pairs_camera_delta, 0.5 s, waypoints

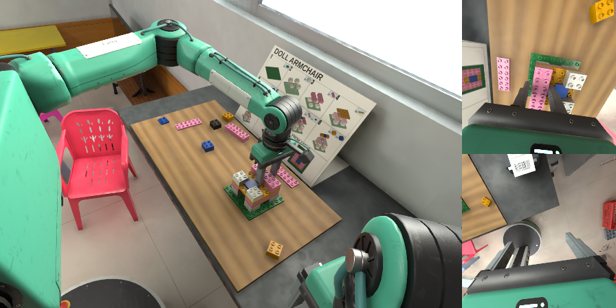R 109 229 317, -8 72 69, 39 66 -64, 110. L 100 60 765, -7 72 69, -83 34 -44, 39. Base. Camera 642, 8 -72 -69

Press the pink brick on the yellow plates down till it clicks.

R: position x=-2 y=-1 z=+0 rotation rx=+0.0 ry=+0.1 rz=-0.1 | L: position x=+1 y=-16 z=-15 rotation rx=+0.2 ry=+0.2 rz=+0.2 | base forward=+0 left=+0 turn_left=+0.0
